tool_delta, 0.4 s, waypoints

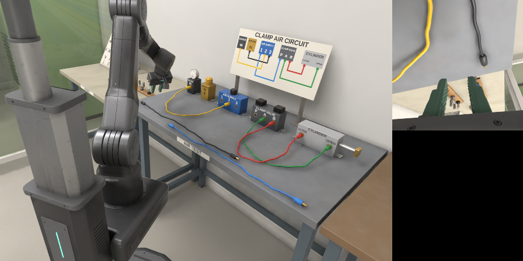R -180 511 1343, -26 83 50, -89 0 -46, 29. Base. Camera 603, 2 48 88, 100 -4 0

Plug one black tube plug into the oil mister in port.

R481550534484500478500 B500500500
